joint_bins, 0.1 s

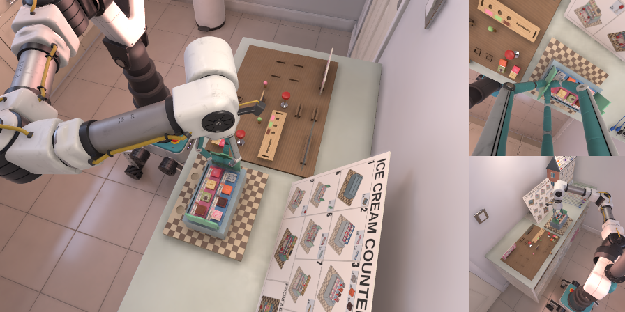R joints 98 64 -80 96 -87 103 -63, 520 -329 991, 0 0 -100, 8 -100 0, 2, tips 0 -7 200, 5 5 199, -5 5 199. Torso joints 297. Base. Camera 695 -618 1615, -22 43 -88, 92 39 -4

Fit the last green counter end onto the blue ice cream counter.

127 128 128 128 128 127 128 0 128 128 128 128 128 128 128 128 128 128 128 128 128
